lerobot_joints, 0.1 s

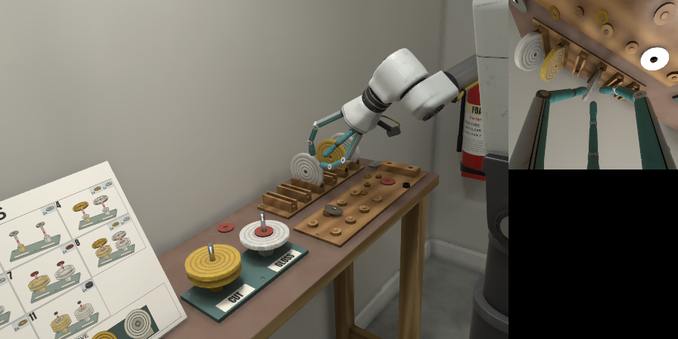R joints 48 62 -93 134 3 -68 -4, 521 -179 103, 68 8 -73, -11 99 1, 28, tips 0 -20 200, 18 10 199, -18 10 199. Torso joints 484. Base. Camera -159 565 515, 72 -57 -39, -65 -75 -10
{"j1.pos": 48.5, "j2.pos": 61.6, "j3.pos": -92.6, "j4.pos": 133.8, "j5.pos": 3.4, "j6.pos": -67.9, "j7.pos": -4.2, "grip.pos": 16, "thumb_x.pos": 0.0, "thumb_y.pos": -20.3, "thumb_z.pos": 199.6, "index_x.pos": 18.0, "index_y.pos": 10.4, "index_z.pos": 199.5, "middle_x.pos": -17.5, "middle_y.pos": 10.2, "middle_z.pos": 199.4, "t1.pos": 483.8, "forward.pos": 0.0, "left.pos": 0.0, "turn_left.pos": 0.0}

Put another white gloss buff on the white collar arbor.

{"j1.pos": 48.4, "j2.pos": 61.1, "j3.pos": -92.5, "j4.pos": 132.5, "j5.pos": 3.3, "j6.pos": -67.1, "j7.pos": -4.2, "grip.pos": 16, "thumb_x.pos": 0.0, "thumb_y.pos": -19.6, "thumb_z.pos": 199.2, "index_x.pos": 17.6, "index_y.pos": 10.1, "index_z.pos": 199.5, "middle_x.pos": -17.7, "middle_y.pos": 10.1, "middle_z.pos": 199.5, "t1.pos": 483.8, "forward.pos": 0.0, "left.pos": 0.0, "turn_left.pos": 0.0}
